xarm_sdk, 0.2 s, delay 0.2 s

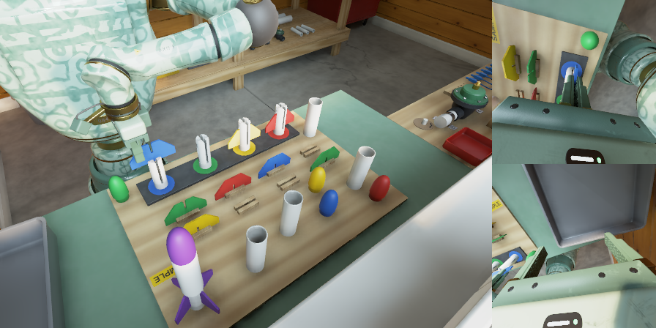R 478 -254 249, 0 0 -100, 0 -100 0, 110. L 363 59 146, -1 0 -100, -99 -15 1, 3. Base. Camera 910 68 620, -63 30 -71, 43 90 1
right.set_servo_cartesian([477.7, -254.4, 249.2, 179.9, 0.1, 0.1])
right.set_gripper_position(850)
left.set_servo_cartesian([363.4, 58.6, 146.0, 179.7, 0.1, -81.5])
left.set_gripper_position(25)
base.move(0.0, 0.0, 0.0)

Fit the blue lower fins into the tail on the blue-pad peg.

right.set_servo_cartesian([477.8, -254.1, 249.1, 179.9, 0.1, 0.1])
left.set_servo_cartesian([363.0, 59.0, 100.8, 179.6, 0.1, -81.5])
left.set_gripper_position(2)
base.move(0.1, 0.0, 0.0)
